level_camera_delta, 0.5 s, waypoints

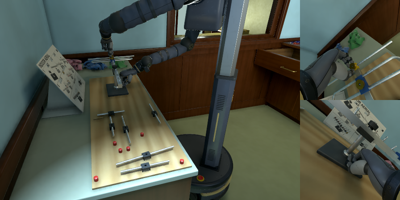R -178 507 1151, -34 93 -11, -90 -35 -25, 0, tips 34 67 99, 20 42 63, 5 40 64, -10 37 58, -22 37 54. L -268 347 1328, 0 100 0, 20 0 -98, 12, tips 14 -33 123, 24 -64 126, 6 -57 124, -10 -44 56, -22 -42 50. Base. Camera 1298, 0 46 89, 100 1 0

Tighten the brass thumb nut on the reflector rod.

R503514504502500499500t498491508i500499501m500500500r500500500l500500501 L499501500500500500488t503477491i497519493m499511495r500501500l501500500 B500500500
